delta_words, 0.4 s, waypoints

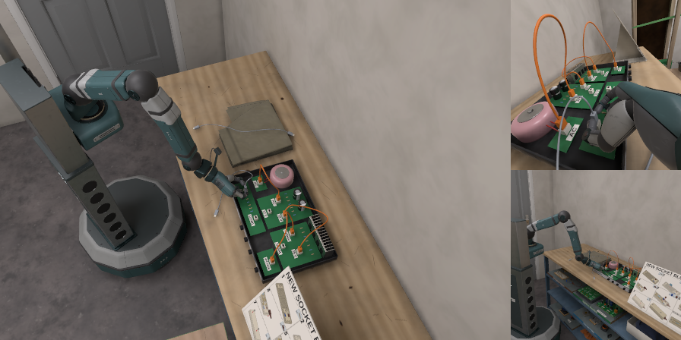R -35 1373 824, 77 59 25, 30 2 -95, 8, tips 19 31 107, 18 62 109, 7 45 62. Base. Camera 1410, 0 83 55, 100 0 0

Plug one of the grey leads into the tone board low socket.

R right 4 up 19 away 2 tipaway 0 open 1t499500500i500502499m500500508 B500500499
